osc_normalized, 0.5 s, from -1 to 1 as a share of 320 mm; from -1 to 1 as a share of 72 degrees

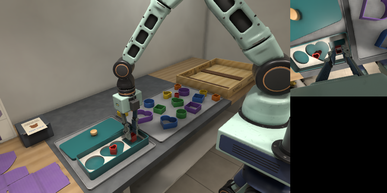R 417 251 51, 0 -1 -100, -3 -100 1, 23. Base. Camera -110 632 535, 67 -60 -44, -68 -73 -6

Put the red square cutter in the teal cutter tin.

[0.000, 0.000, 0.000, 0.000, 0.000, 0.000, 0.49, 0.000, 0.000, 0.000]
